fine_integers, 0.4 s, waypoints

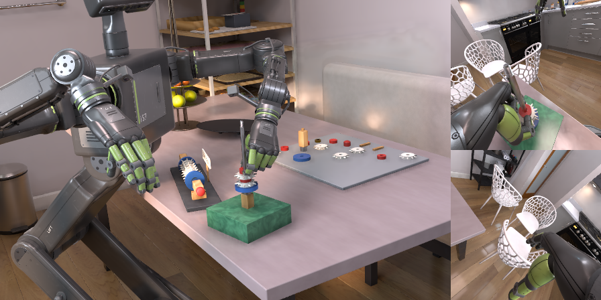R 299 -463 267, 0 0 -100, 94 -35 -1, 96, tips 15 -12 123, 21 106 124, 4 106 125, -13 107 122, -28 104 102. L 380 -85 137, -39 -18 -90, -42 91 1, 12, tips 17 -28 106, 18 -64 108, 7 -45 64, -10 -42 58, -22 -41 53. Base. Camera 816 -1284 604, -35 89 -30, 93 35 -8
29917,-46271,26700,-25741,-17917,23,9600,1495,-1203,12307,2111,10565,12424,395,10633,12532,-1254,10668,12163,-2814,10436,10223,38005,-8513,13726,5892,-26381,1239,1200,1706,-2753,10646,1773,-6432,10834,660,-4474,6444,-980,-4186,5777,-2170,-4074,5272,0,0,0

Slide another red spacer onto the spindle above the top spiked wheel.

29928,-46257,26681,-25747,-17922,23,9600,1492,-1200,12307,2112,10562,12425,393,10631,12533,-1256,10666,12164,-2815,10434,10224,38039,-8521,13587,5898,-26396,1242,2190,1634,-1972,10703,1690,-7248,10820,661,-4428,6645,-976,-4106,5935,-2157,-4074,5369,-2,0,1
